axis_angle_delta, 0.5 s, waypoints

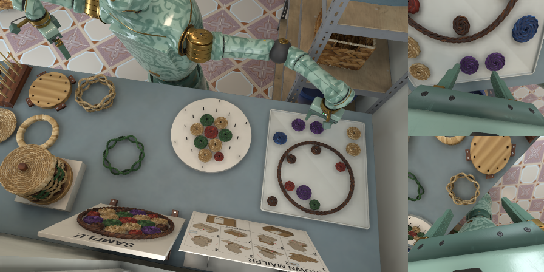R 396 -209 281, 1 0 -100, -33 -95 -1, 110. L 129 766 77, 1 -1 -100, -6 -100 1, 69. Base. Camera 798 621 1140, -35 -20 -92, -46 89 -1

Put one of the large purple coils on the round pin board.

right position: 0.0 0.0 0.0; rotation: -0.70 0.72 -0.05 0.1
left position: -2.1 2.0 -3.5; rotation: 0.10 0.00 -1.00 5.8
base: 0.0 0.0 0.0
